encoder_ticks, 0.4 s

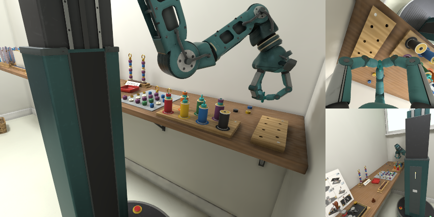R joints -56 16 105 -33 -96 -134, 361 306 109, 1 1 -100, -100 3 -1, 12, tips 0 -14 136, 13 7 136, -12 7 136. Torso joints 715. Base. Camera 373 -322 278, -49 80 -36, 85 53 3
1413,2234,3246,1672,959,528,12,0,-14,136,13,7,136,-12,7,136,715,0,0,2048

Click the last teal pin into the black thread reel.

1380,2052,3492,1743,962,381,0,0,-7,130,1,-1,127,-1,1,128,715,0,0,2048
